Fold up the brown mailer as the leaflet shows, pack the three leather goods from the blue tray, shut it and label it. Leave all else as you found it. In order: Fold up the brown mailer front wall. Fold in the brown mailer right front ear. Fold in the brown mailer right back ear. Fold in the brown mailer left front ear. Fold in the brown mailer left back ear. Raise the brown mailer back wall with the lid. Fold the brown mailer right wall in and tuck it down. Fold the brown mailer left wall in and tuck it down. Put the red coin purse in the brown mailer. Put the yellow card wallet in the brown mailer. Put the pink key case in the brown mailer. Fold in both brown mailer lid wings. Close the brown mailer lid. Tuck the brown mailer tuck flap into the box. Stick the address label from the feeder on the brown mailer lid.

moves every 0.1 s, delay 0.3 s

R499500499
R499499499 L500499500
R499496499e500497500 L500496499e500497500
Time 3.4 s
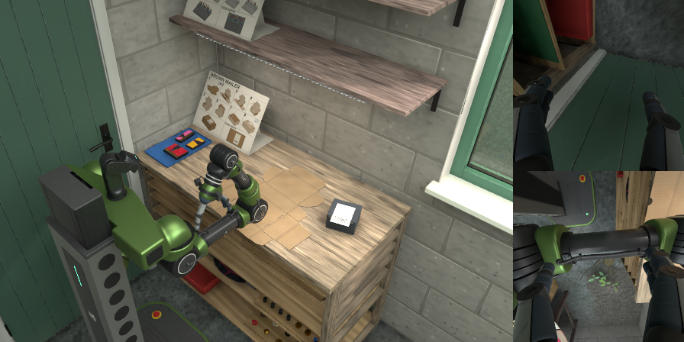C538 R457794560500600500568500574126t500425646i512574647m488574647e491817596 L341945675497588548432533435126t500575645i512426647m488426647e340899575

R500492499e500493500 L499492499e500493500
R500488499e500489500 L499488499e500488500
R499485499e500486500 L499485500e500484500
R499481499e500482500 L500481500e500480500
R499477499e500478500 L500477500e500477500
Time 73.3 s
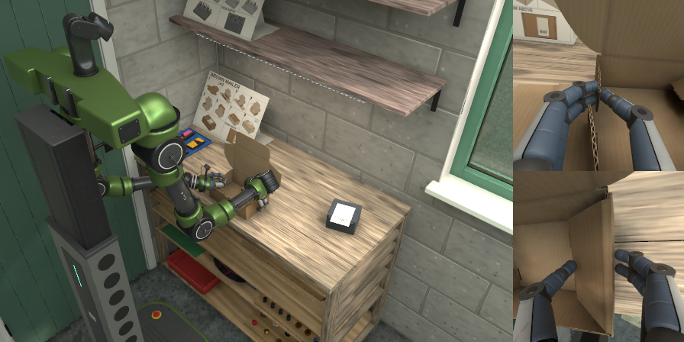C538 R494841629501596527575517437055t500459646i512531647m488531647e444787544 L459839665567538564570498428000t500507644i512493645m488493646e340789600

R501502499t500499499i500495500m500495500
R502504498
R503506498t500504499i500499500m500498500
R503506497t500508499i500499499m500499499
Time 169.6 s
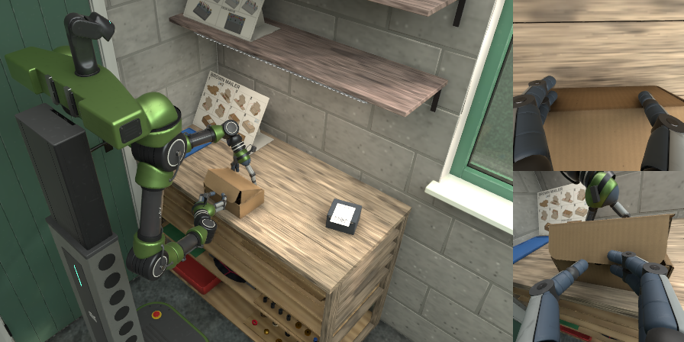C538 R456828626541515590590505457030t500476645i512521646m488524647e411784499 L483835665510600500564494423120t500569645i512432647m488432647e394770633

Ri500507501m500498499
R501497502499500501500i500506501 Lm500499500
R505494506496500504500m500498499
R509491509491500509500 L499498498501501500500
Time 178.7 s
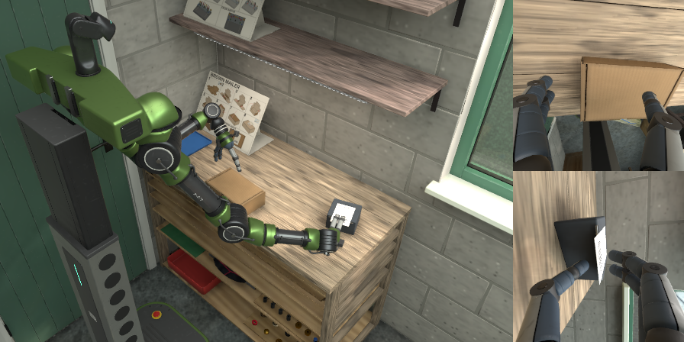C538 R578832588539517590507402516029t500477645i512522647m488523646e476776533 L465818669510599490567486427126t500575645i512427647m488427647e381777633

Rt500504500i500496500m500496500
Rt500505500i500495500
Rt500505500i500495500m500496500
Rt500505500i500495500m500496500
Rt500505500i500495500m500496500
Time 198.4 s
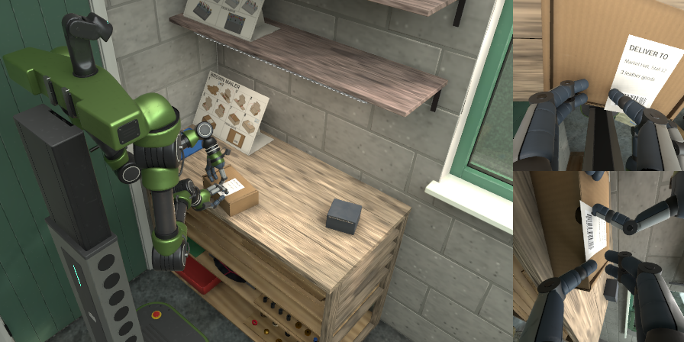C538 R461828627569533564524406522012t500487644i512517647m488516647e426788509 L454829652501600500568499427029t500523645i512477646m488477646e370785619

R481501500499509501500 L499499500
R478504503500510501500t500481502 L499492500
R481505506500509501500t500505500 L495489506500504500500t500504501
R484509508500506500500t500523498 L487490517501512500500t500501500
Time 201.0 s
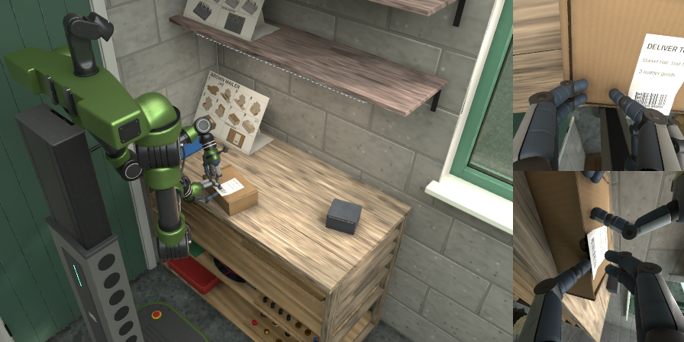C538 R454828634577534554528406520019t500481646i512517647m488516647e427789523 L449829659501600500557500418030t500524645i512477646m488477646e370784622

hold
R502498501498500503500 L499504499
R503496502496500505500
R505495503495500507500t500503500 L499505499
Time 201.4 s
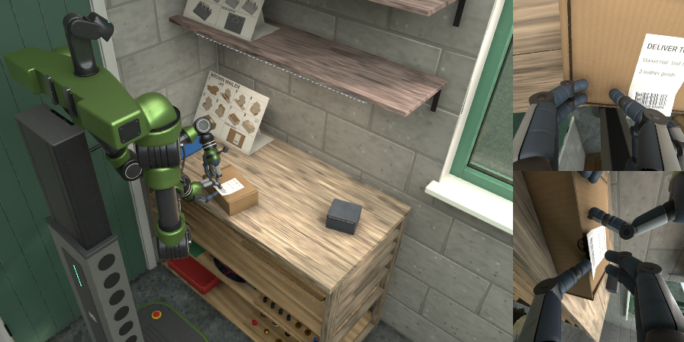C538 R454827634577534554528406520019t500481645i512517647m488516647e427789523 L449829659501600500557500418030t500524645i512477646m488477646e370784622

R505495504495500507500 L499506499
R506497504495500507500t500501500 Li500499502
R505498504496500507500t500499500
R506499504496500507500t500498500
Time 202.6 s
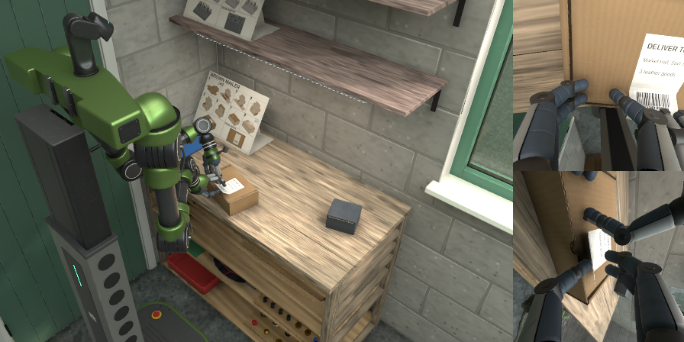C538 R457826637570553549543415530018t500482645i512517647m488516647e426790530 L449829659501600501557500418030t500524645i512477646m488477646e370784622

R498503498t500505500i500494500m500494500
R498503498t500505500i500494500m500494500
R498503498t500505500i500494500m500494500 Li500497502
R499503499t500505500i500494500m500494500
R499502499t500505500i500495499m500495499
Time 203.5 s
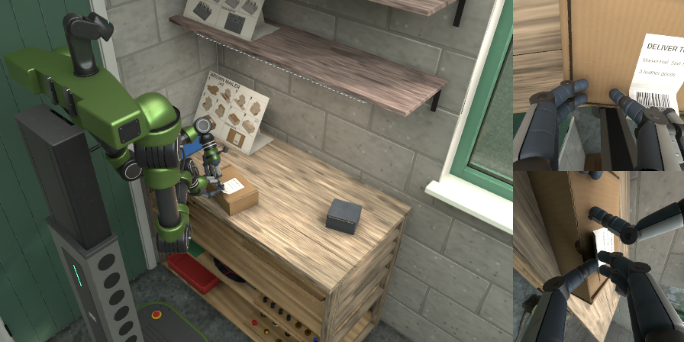C538 R457827636570552549543415530000t500491646i512507647m488506647e426790529 L449829659501600501557500418030t500524645i512477647m488477646e370784622

Ri500491496
Rt500511495
Li500496502
hold
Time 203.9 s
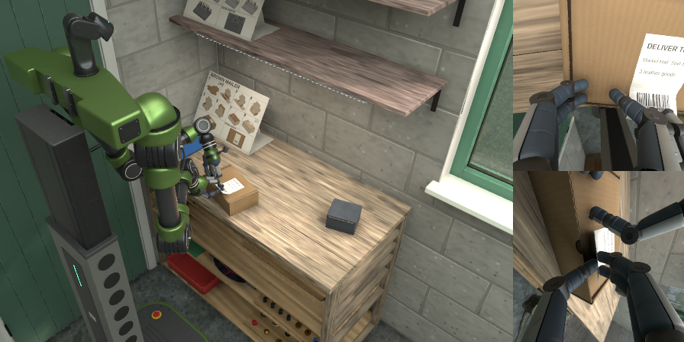C538 R457827636570552549543415530000t500493645i512506646m488505646e426790529 L449829659501600501557500418030t500524645i512477647m488477646e370784622

hold
hold
R499498499
R499497499
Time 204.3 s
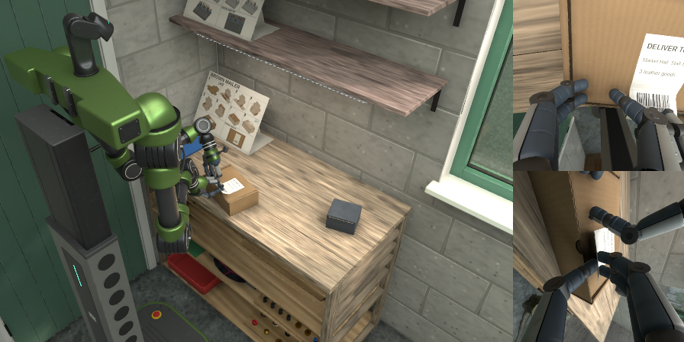C538 R457827636570552549543415530000t500493644i512506646m488505646e426790529 L449829659501600501557500418030t500524645i512477646m488477646e370784622

R499496500
R500496500
R500496500
Li500496502
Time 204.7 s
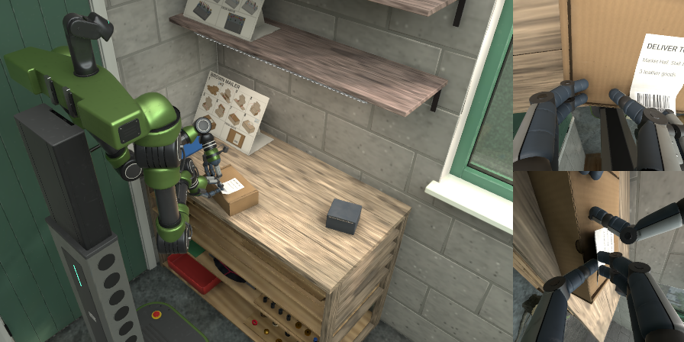C538 R456827636570552549543415530000t500493644i512506646m488505646e426790529 L449829659501600501557500418030t500524645i512477647m488477646e370784622

R499499499
Rt500507497i500494497m500495498
hold
Ri500493497
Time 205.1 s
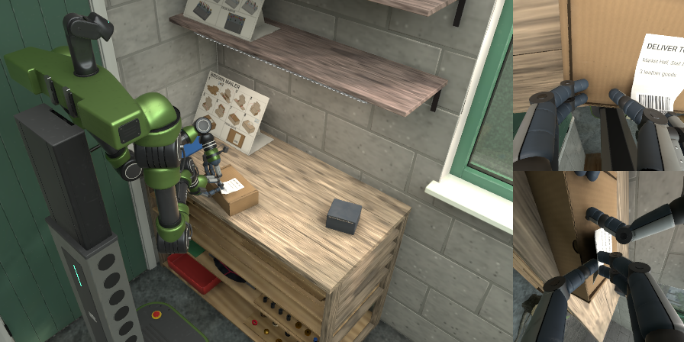C538 R457826636570552549543415530000t500493644i512506646m488505646e426790529 L449829659501600501557500418030t500524645i512477647m488477646e370784622

R499499500 Li500495502
R501495501
R502491502
R504488503
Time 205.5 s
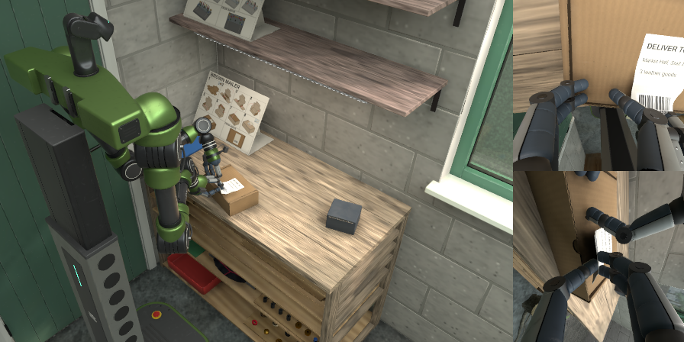C538 R457826636570552549543415530000t500493645i512506646m488505646e426790529 L449829659501600501557500418030t500524645i512477647m488477646e370784622

R504487503 Lt500501501
R504486503
R504486503
R504486503
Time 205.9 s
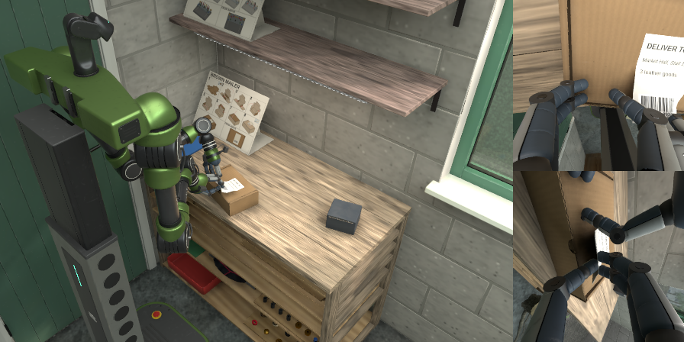C538 R457824637570553549543415530000t500493645i512506646m488505646e426790530 L449829659501600501557500418030t500524645i512477647m488477646e370784622

R504486503
R504486503
R504487503
R504487502
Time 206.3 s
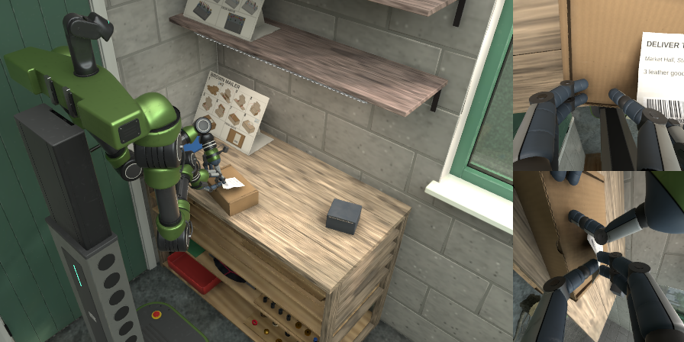C538 R459819638570553549543415530000t500493645i512505646m488505646e427790531 L449829659501600500557500418030t500524646i512477647m488477646e370784622

R503486503i500495498
R503486503 Lt500502500
R503487502
R503492501
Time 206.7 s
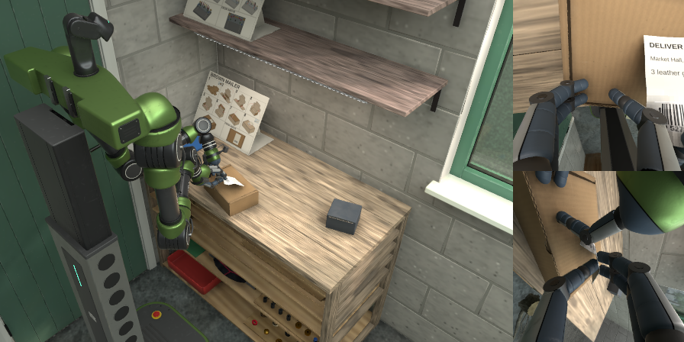C538 R460814639570553549543415530000t500493645i512505646m488505646e427789533 L449829659501600500557500418030t500524646i512477647m488477646e370784622

hold
hold
R500499500
hold
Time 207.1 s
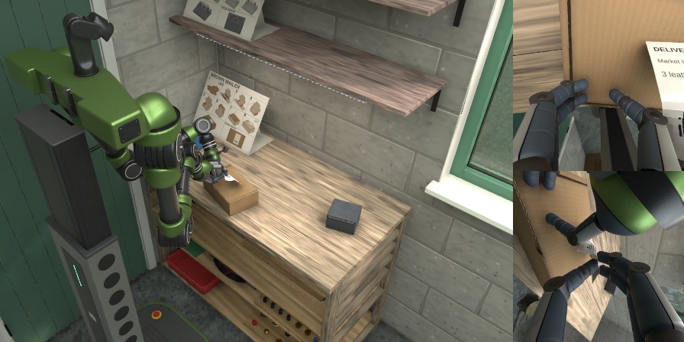C538 R461810640570553549543415530000t500493645i512505646m488505646e427789535 L449829659501600500557500418030t500524645i512477646m488477646e370784622

L499505499
L499500499
L499494500
L501490507i500494502
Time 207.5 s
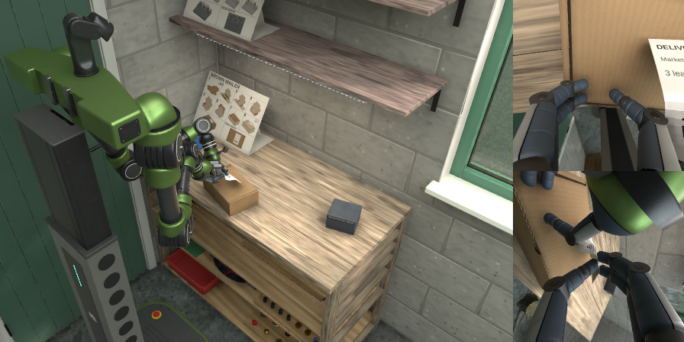C538 R462810640570553549543415530000t500493645i512505646m488505646e427789535 L449829659501600501557500418030t500524645i512477646m488477646e370784622

L505487516t500499500i500496501
R501501500501500499500 L518488521i500502499
R503503503502500497500 L531490523i500504498
R506505504503500496500 L539493522
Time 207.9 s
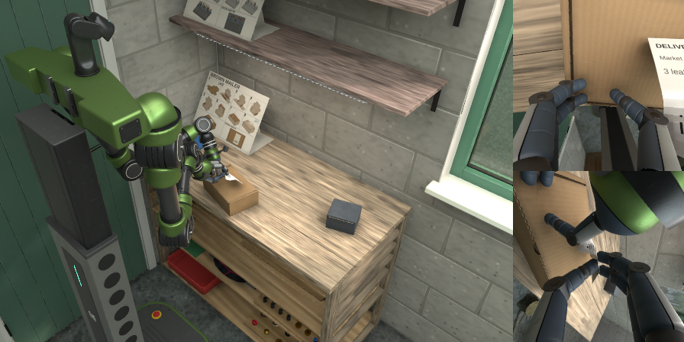C538 R462810640570553549543415530000t500493645i512505646m488505646e427789535 L449828659500600500557500418033t500525646i512473648m488477646e371784622

R506506505503500495500 L539494520i500503499
L530496515
R501502501 L520496509
L509498504
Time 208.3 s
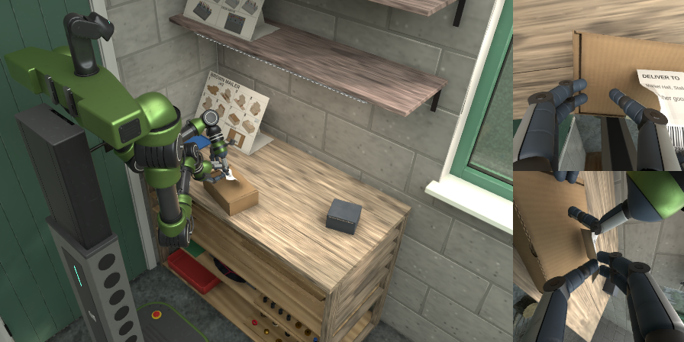C538 R463810641571550549541413528000t500493645i512505646m488505646e427789535 L458825667500600500557500418031t500524646i512476647m488477646e380779629

hold
hold
hold
hold
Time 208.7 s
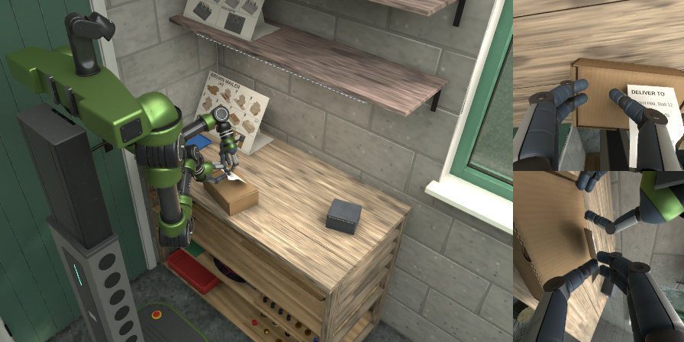C538 R464812642573547550538412527000t500493645i512505646m488505646e427789535 L467824671500600500557500418030t500524646i512477646m488477646e387773634

R501503499
R502507499
R502510499
R502511499
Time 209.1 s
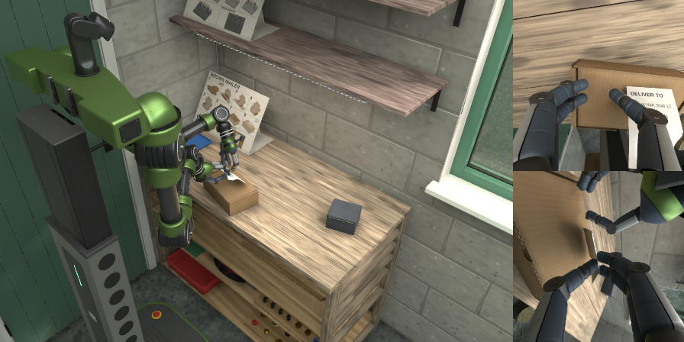C538 R464812642573547550538412527000t500493645i512505646m488505646e427789535 L467824672500600500557500418030t500524646i512477646m488477646e388773634

R499511497501500498500
R496512496503501497500
R493513495503501496500
R492513495 L501499496
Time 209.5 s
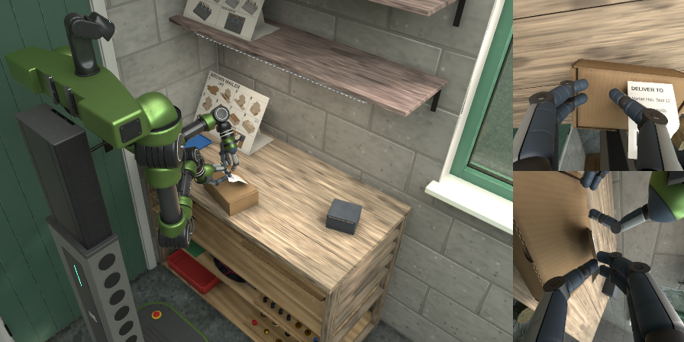C538 R465815642573547550538412527000t500493645i512505646m488505646e427789534 L467824672500600500557500418030t500524646i512477646m488477646e387773634

R492513495 L511499481
R493514495 L522499464501501500500
R494513495499500502500 L529500453
R495512495498500503500 L529501453
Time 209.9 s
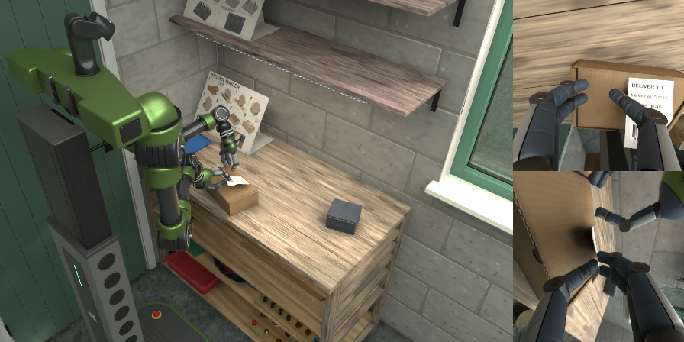C538 R463819641575543551535410524000t500493645i512505646m488505646e427790531 L467824672500600500557500418030t500524646i512477646m488477646e387773634

R497508497 L521505464500501500500
L513510478
R499501500 L505515490
L501516497
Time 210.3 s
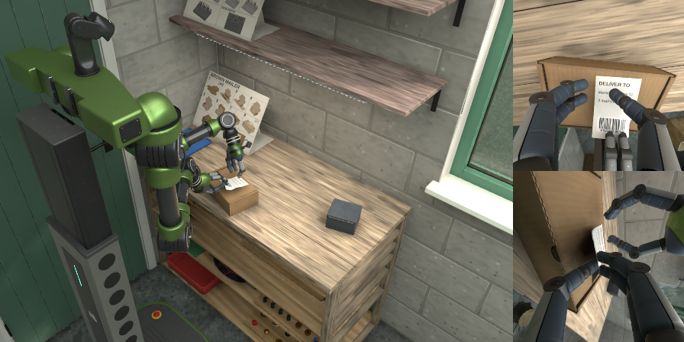C538 R461824640574544550536410525000t500493645i512505646m488505646e426790530 L475824658500600501556501417030t500524646i512477646m488477646e391774629

L499511499
hold
L498505500
Rt500509496i500494498m500493497
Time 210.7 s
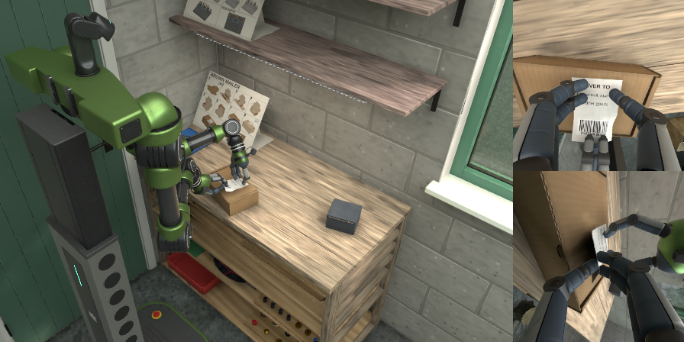C538 R461825639574545550537411526000t500493645i512505646m488505646e426790530 L479828653500600500556501417030t500524646i512477646m488477646e392773627

Rt500510495i500493497m500492496
Rt500506497i500496498m500495498
R499498500t500502499i500498499m500498499 Lt500501501
R500497500t500499500i500501500m500501500 L498506500
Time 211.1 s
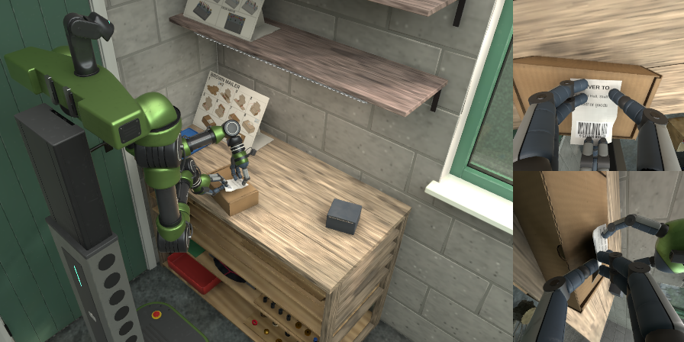C538 R461825639574545550537411526000t500493645i512505646m488505646e426790530 L479828653501600500556500417029t500523645i512477646m488477646e392773627

Rt500498500i500502500m500502500 Li500500501
R500497501t500496500i500504500m500504500 L498507500t500502501
R501497501t500495500i500505500m500505500
R501496501t500490500i500509500m500510500 L498508500
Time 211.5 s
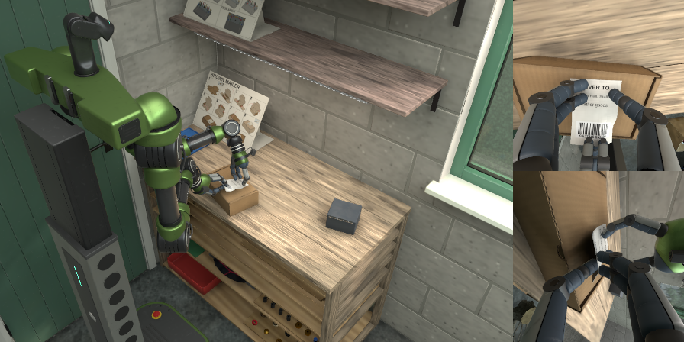C538 R461825639574545550537411526000t500492645i512506646m488506646e426790530 L479828653501600500556500417029t500523645i512477646m488477646e392773627

Rt500490500i500508500
R499499500t500490500
R495500497
R490499493
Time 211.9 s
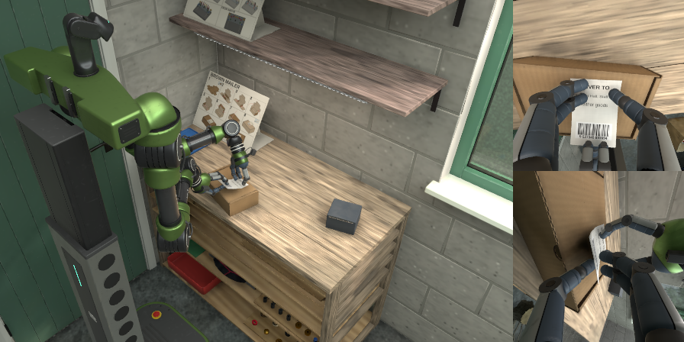C538 R461824640574545550537411526007t500486645i512511646m488511646e426790530 L479828653501600501556500417029t500524645i512477646m488477646e392773627

R486499490
R482498487t500502499
R482497484t500503499
R485495481t500504499 Lt500503501i500498501
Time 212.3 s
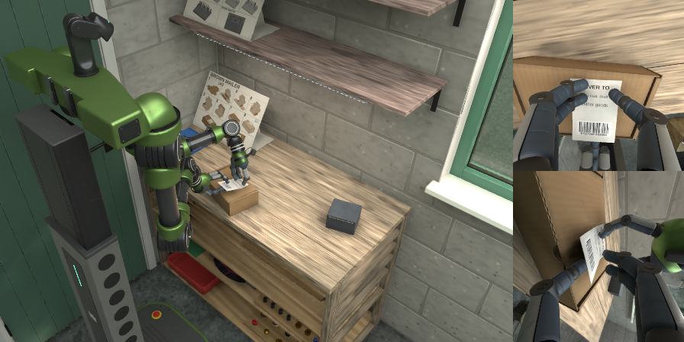C538 R461824639574545550537411525024t500476646i512516646m488517646e426790530 L479828653501600500556500417029t500524645i512477646m488477646e392773627

R490491476t500504499 Lt500503502
R495487470t500504500 Li500497502m500499501
R501482463t500503500 Lt500503502
R506479456 Li500496501
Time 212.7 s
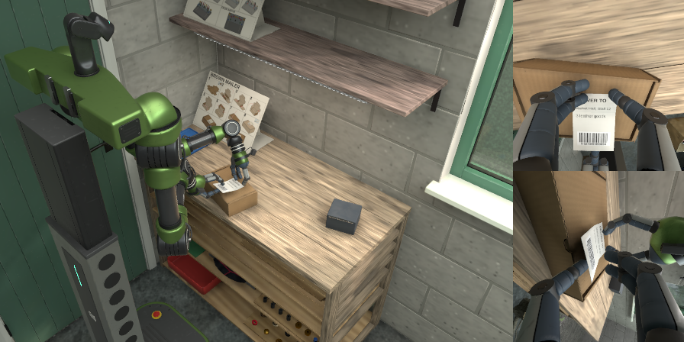C538 R456823635574545550537411526022t500477645i512517646m488517646e427790526 L479828653501600501556500417028t500523645i512479646m488478646e392773627

R508476451t500502500 Lt500504501i500496501
R509476452
R506482466 Li500495501
R503490482t500500501 Lt500505501
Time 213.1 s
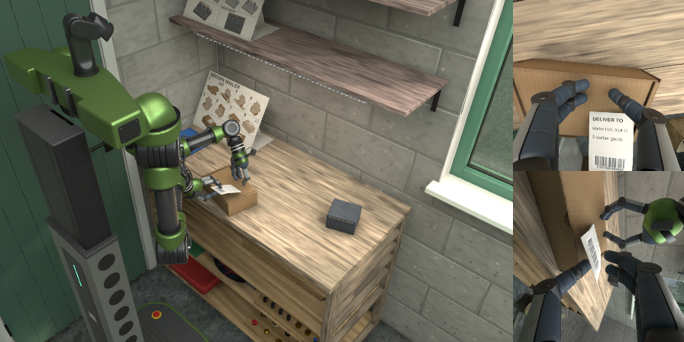C538 R455817623574545550537411526018t500481645i512517646m488517646e428789515 L479828653501600501556500417028t500523646i512479647m488477647e392773627

hold
Rt500499501
Li500494502
Rt500499500
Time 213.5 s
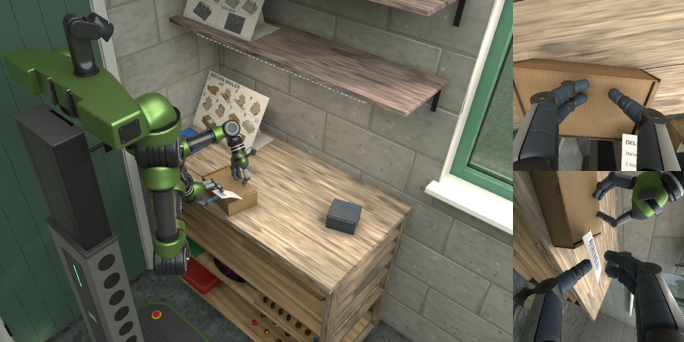C538 R457811610573546550538411526017t500482645i512517646m488517646e428786502 L479828653501600501556500417028t500523645i512478646m488477647e392773627

hold
Lt500505502
Li500493502
Lt500506502
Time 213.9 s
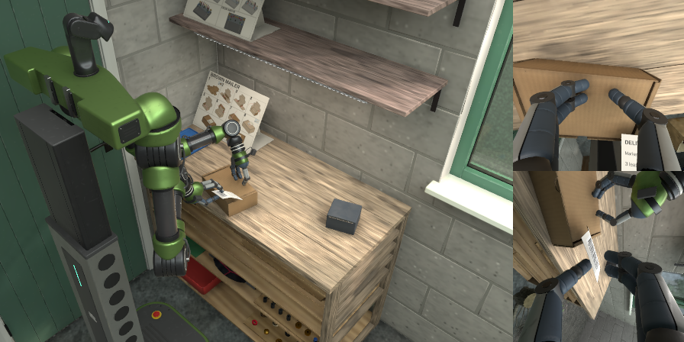C538 R457811610574545550537411526018t500482646i512517646m488517646e428786502 L479828653501600501556500417029t500523645i512478646m488477647e392773627

R500500503501501500500t500499499 L497506499
R501499513502502501500 L497500499i500493502
R502498524503503502500 L496494502
R502497532503503502500 L489492512t500506501
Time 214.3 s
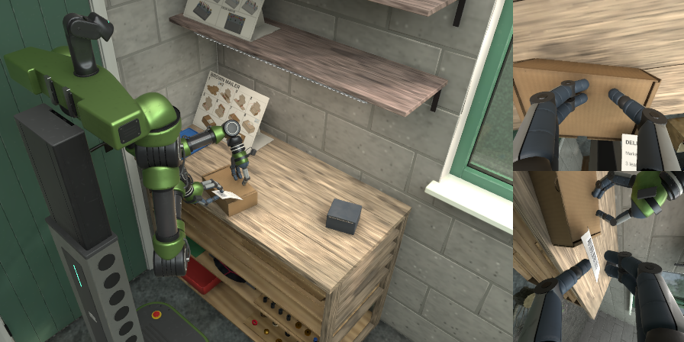C538 R457811610574545550537411526019t500481646i512517646m488517646e428786502 L479828653501600501556500417029t500523645i512478646m488477647e392773627

R502497533503504502500 L481490524t500501500
R501498532503504502500 L476491532500501500500t500497499i500503499
R501498531504503502500 L474492534t500495499i500505499
R502500530504503502500t500501500 L476493532t500496499
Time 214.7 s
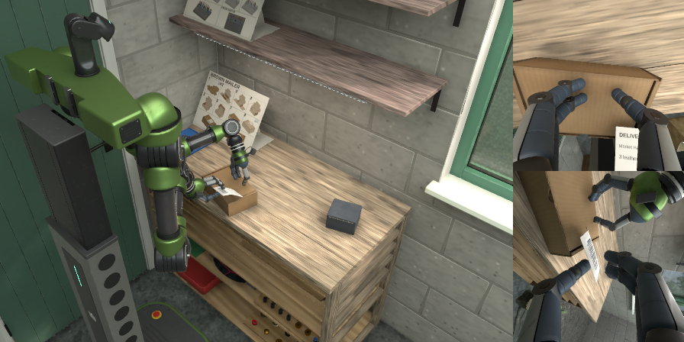C538 R458810616574545549540411522019t500480645i512517646m488517646e427788509 L478827654500600501556500417037t500529647i512472648m488477647e392773628

R503501528503503502500 L479494528i500503499
R503502526503503502500 L485495520
R503503524503502502500 L490496513
R503503521503502502500t500500501 L495498506
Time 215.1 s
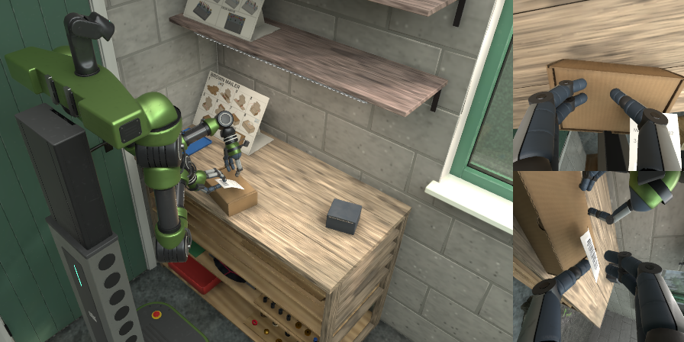C538 R459810628575545548542411517019t500480645i512517646m488517646e427789520 L470825665500600500555500417032t500525646i512475647m488477647e389774632

R502503518
R501502513
R500501508501501500500
R500500504
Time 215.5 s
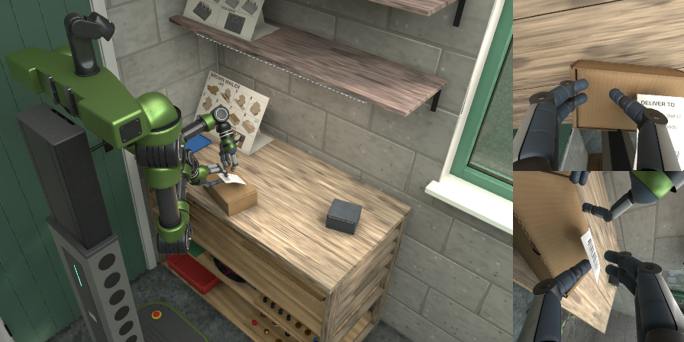C538 R461811636576545547545412512019t500481645i512517646m488517646e426790528 L466823671500600500555500417031t500525646i512477647m488477647e387774634

hold
hold
hold
hold
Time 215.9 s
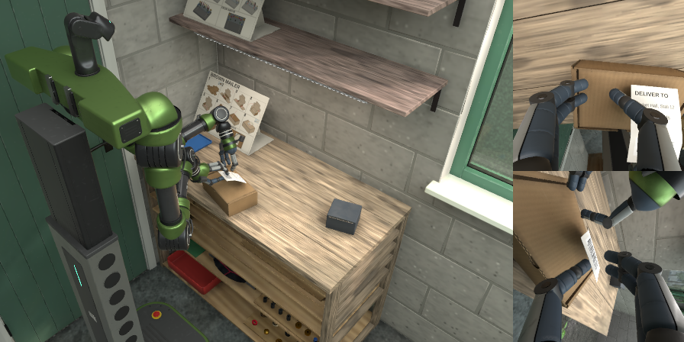C538 R461812640576545546546412511019t500481646i512517646m488517646e426790532 L466824671500600500555500417031t500525646i512477647m488477647e387774634

hold
R499499498t500500499 L499499499
hold
L499498498
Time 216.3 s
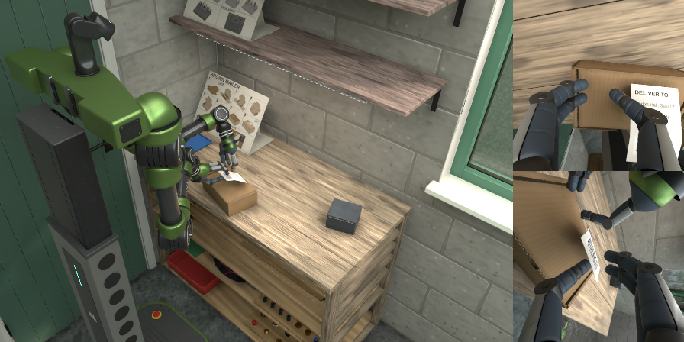C538 R461812641576545546546412510019t500481646i512517646m488517646e426790532 L466824671500600500555500417031t500525646i512477647m488477647e387774634

hold
hold
hold
R500505499500499500500
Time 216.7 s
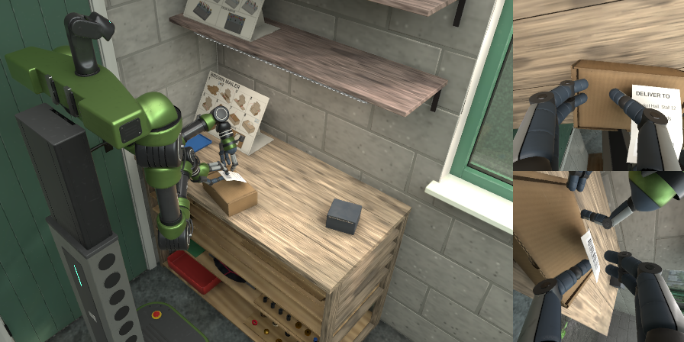C538 R461812640576545546546412510019t500481645i512517646m488517646e426790532 L466823671500600500555500417031t500525646i512477647m488477647e387774634

R500509499
R500513498500498500500
R500514498
R499514498499499502500t500500501
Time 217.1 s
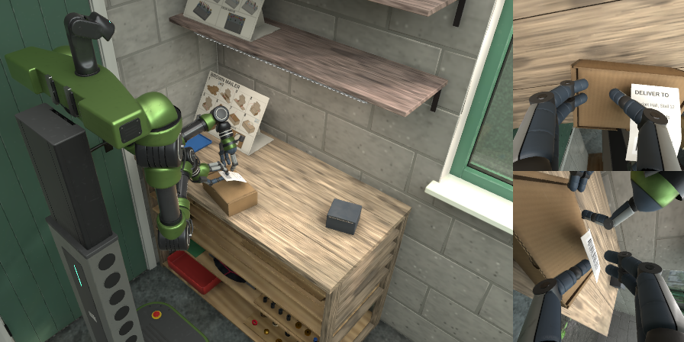C538 R461812640576545547546412511019t500481645i512517646m488517646e426790532 L466823671500600500555500417031t500525646i512477647m488477647e387774634

R497514497497500505500 L501500496
R496513497496500507500 L511500480
R496513497495500508500 L521500462
R496514497494500509500 L527500450
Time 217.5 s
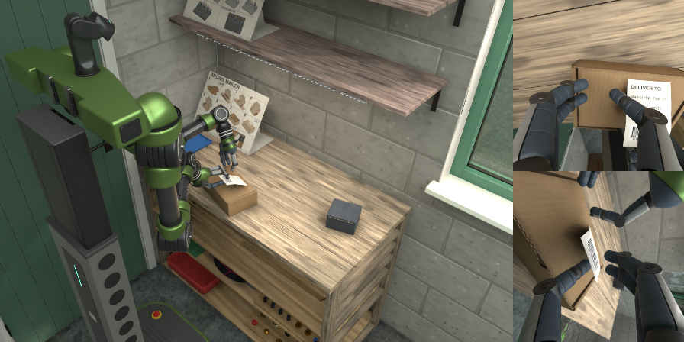C538 R461817640575546547546412512019t500481645i512517646m488517646e426790530 L466823671500600500555500417031t500525646i512477647m488477647e387774634

R497513497493500510500 L527502450
R498509498495500508500 L520507463
L511512478
L504516491
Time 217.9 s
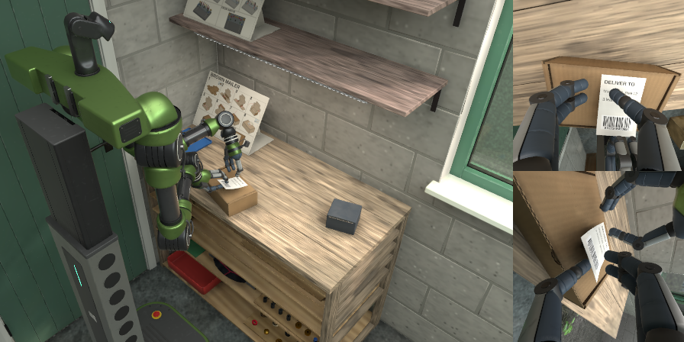C538 R460823639570556544555418517019t500481646i512517646m488517646e427790532 L473823659500600501555501417031t500525646i512477647m488477647e389774630

Rt500500499 L500516497
L499512499
hold
Lm500501500
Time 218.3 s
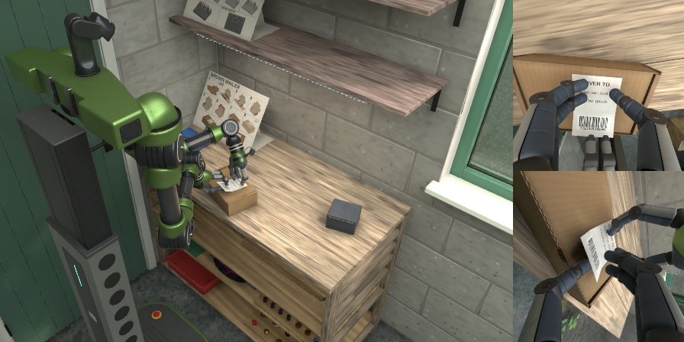C538 R460825639567562542559422520019t500481646i512517646m488517646e427789534 L477828651500600501555501417031t500525646i512477647m488477647e391774626

hold
hold
L498501500
L497495499
